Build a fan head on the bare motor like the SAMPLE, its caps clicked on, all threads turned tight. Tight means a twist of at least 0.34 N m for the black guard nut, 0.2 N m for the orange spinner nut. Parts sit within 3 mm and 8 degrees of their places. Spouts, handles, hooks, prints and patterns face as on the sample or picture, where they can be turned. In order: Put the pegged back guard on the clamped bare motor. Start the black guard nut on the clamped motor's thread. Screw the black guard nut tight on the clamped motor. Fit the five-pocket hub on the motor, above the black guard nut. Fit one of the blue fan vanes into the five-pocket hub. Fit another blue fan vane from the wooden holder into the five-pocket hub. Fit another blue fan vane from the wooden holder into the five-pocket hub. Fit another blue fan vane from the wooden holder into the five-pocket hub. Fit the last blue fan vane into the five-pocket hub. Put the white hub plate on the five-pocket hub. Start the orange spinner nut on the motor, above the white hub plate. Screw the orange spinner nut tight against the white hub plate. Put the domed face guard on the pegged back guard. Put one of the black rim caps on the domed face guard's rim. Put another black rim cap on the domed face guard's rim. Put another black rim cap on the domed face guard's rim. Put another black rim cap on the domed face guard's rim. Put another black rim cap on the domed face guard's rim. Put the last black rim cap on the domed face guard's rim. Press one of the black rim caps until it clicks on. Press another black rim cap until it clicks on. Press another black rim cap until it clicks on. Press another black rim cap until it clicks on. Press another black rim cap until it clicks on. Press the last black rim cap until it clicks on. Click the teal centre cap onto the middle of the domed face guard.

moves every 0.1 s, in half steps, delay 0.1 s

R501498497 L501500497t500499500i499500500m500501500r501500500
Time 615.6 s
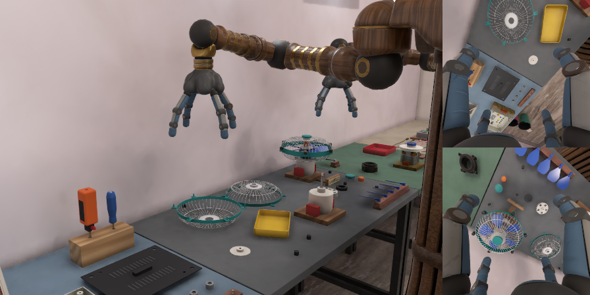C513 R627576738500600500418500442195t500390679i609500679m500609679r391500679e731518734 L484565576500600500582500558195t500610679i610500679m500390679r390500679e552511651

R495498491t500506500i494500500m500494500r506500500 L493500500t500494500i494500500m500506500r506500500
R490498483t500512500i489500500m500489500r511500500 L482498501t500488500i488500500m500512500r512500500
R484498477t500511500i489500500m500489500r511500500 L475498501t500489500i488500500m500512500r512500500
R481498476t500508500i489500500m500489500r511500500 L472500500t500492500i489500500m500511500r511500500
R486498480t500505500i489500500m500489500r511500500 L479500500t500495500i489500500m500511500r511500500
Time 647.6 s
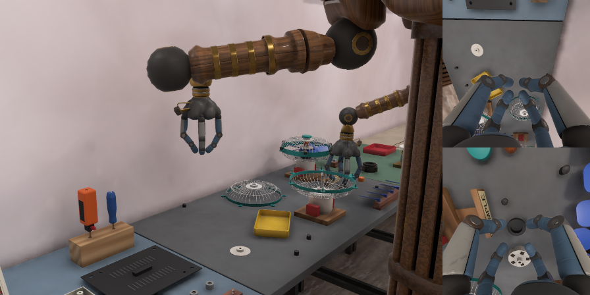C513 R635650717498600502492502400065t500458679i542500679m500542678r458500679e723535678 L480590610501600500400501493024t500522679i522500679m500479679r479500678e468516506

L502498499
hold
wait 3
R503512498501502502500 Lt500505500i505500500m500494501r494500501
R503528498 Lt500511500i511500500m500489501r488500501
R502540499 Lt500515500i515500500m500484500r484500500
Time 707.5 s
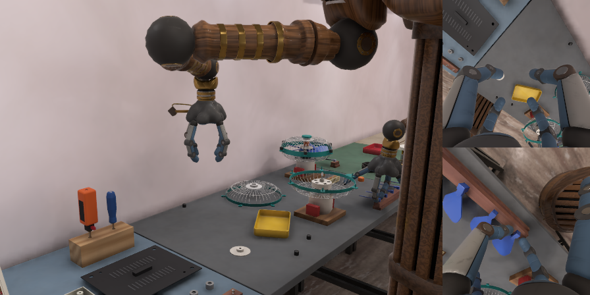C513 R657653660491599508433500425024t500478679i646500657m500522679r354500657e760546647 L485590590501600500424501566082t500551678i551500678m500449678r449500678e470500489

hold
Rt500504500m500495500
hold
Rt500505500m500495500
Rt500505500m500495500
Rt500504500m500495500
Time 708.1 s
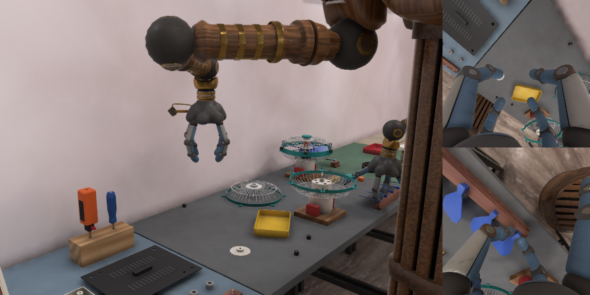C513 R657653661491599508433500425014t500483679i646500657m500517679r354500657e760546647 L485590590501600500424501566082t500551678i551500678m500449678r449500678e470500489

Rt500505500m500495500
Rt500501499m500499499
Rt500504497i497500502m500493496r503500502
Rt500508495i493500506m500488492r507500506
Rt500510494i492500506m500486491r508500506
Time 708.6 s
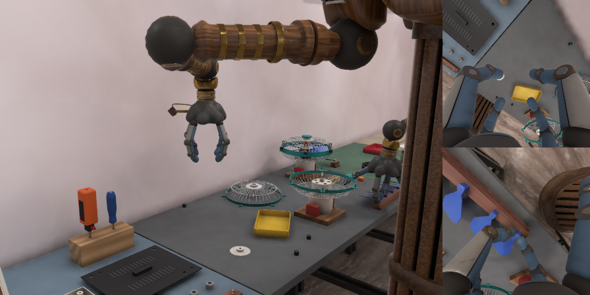C513 R657653661491599508433500425007t500486678i643500660m500513678r357500660e760546647 L485590590501600500424501566082t500551678i551500678m500449678r449500678e470500489

R502496499t500509495i492500506m500486492r508500506
R501488497i492500506r508500506
R502478499i492500505r508500505
R502466499i492500505r508500505
R503446498i492500505r508500505
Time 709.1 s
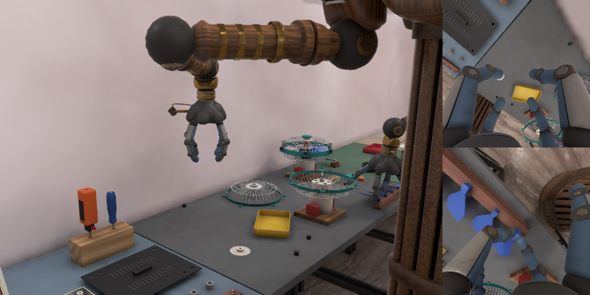C513 R657650661491599508433500425006t500487678i631500668m500513678r369500668e761545648 L485590590501600500424501566082t500551678i551500678m500449678r449500678e470500489

R506422494i492500505r508500505
R496408489500494500500i492500504r508500504
R475400482500480500500i492500504r508500504
R445408477497464499500i493500504r507500504
R417428472496452498500
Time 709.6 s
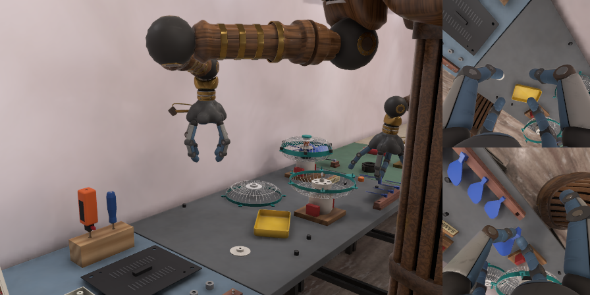C513 R654627658490599507441500419006t500487678i620500675m500513678r380500675e762532652 L485590590501600500424501566082t500551678i551500678m500449678r449500678e470500489

R400442468497444499500
R397444467498440501500e390476581
R399444466497440502500e389472572
R400446468497442502500
R400446468498442504500
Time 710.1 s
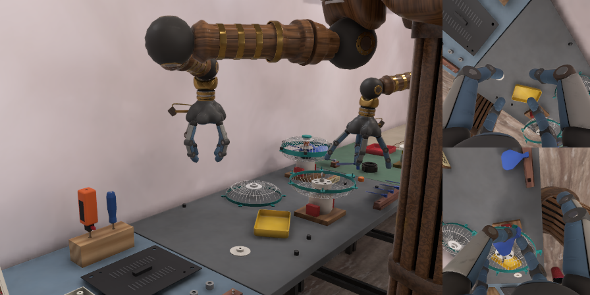C513 R626611650490599499491498400006t500487678i616500677m500513678r384500677e736523675 L485590590501600499424501566082t500551678i551500678m500449678r449500678e470500489

R400444468497442506500
R400446468498442508500
R398450469498442508500
R410480469498450508500
R428534473499464505500
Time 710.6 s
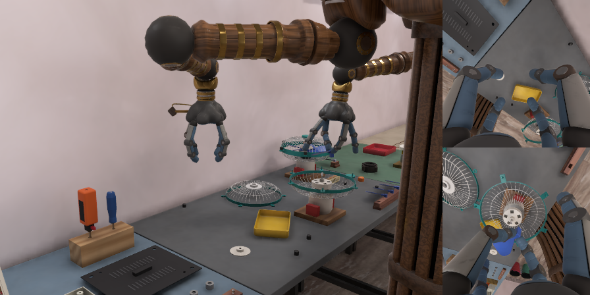C513 R598597641488599491545498411006t500487678i616500677m500513678r384500677e705514688 L485590590501600500424501566082t500551678i551500678m500449678r449500678e471500489

R455578478500480504500e442546499
R476594484
R493584488499500503500
R499560494
R501534497
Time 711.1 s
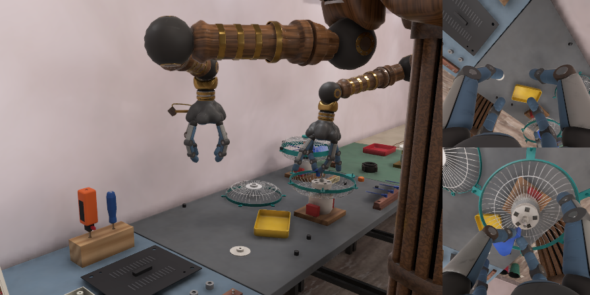C513 R588616636488599488557497418006t500487678i616500677m500513678r384500677e690525688 L485590590501600500424501566082t500551678i551500678m500449678r449500678e471500489

hold
hold
hold
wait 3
R504498500
Rt500509495i499500500m501487493r501500500
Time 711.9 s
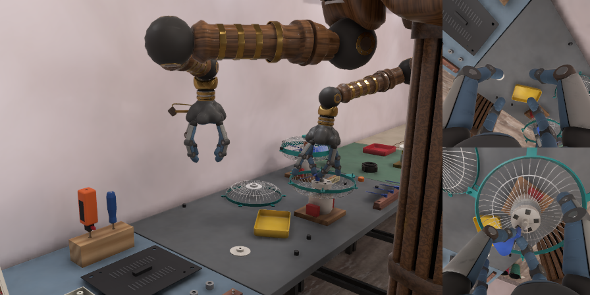C513 R588619636487599489556498417006t500487678i616500677m500513678r384500677e690528687 L485590590501600500424501566082t500551678i551500678m500449678r449500678e471500489

R503498498
hold
hold
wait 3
R502504499502502503500
R501508497505506504500
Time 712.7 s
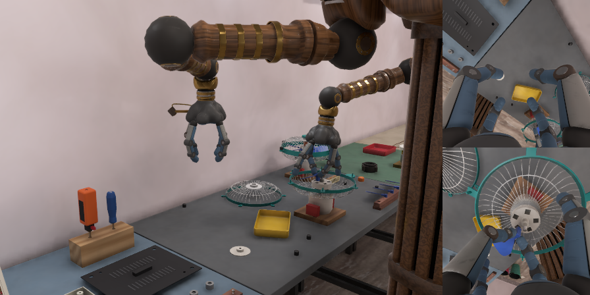C513 R588619636487598489556498417006t500487678i615500677m500513678r385500677e690528687 L485590590501600500424501566082t500551678i551500678m500449678r449500678e471500489

R502512496
R503514498
R502510499
hold
R503500501501500502500
